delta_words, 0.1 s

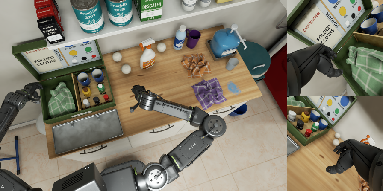R -28 995 384, -2 100 3, -42 -4 91, 53, tips 13 7 105, 18 72 106, 3 72 105, -11 73 102, -24 74 92. L -566 1017 417, 0 100 7, 4 7 -100, 42, tips 12 -13 104, 18 -67 105, 3 -67 105, -11 -69 102, -23 -70 91. Base. Camera 2077, 1 93 37, 100 -1 0

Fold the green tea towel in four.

R right 0 open 1t500500500i500500500m500500500r500500500l500500500 L right 10 down 30 away 25 tipnear 2 ccw 7 open 2t500502500i500499500m500500500r500500500l501500500 B500500500
